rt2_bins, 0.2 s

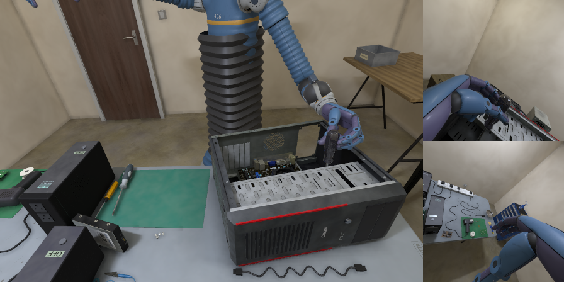R 870 13 627, 0 0 -100, 100 0 0, 116, tips 15 -27 139, 23 111 142, 6 111 142, -11 112 137. L 518 902 242, 93 23 -28, 22 -97 -6, 28, tips 14 -19 145, 24 -62 142, 6 -62 141, -10 -36 58. Camera 1056 1096 598, -50 -67 -55, -76 64 -9

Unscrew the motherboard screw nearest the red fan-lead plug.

0 128 129 128 128 128 128 0 128 128 128 128 128 128 128 128 128 128 128 128 126 128 128 128 128 95 225 128 128 128 128 128 128 128 128 128 128 128 128
